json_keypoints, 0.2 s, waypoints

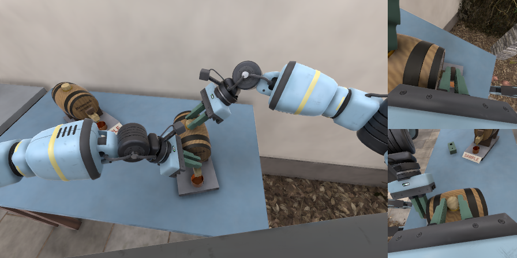R 528 -45 194, -4 72 -69, 100 6 1, 27. L 424 -48 121, 4 -73 -68, -100 -5 -1, 10. Base. Camera 163 -9 594, 64 -8 -77, -12 -99 0
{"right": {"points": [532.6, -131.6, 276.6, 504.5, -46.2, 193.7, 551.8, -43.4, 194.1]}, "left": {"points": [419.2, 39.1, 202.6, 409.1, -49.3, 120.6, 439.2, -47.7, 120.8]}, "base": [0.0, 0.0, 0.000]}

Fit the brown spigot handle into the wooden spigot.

{"right": {"points": [534.0, -130.1, 260.4, 518.3, -47.0, 174.6, 538.3, -45.9, 174.4]}, "left": {"points": [422.7, 39.5, 184.3, 415.7, -45.5, 99.2, 436.0, -44.4, 98.9]}}
